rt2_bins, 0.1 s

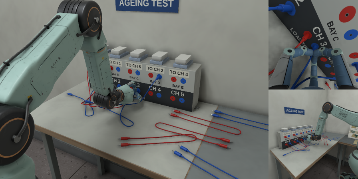R 630 148 53, 94 13 -31, 27 -84 47, 1, tips 0 -8 132, 5 4 130, -8 8 133. Base. Camera -153 -468 546, 71 56 -43, 61 -79 -3

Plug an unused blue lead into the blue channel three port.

0 130 128 128 128 128 128 242 128 128 128 128 128 128 128 128 128 128 128 128
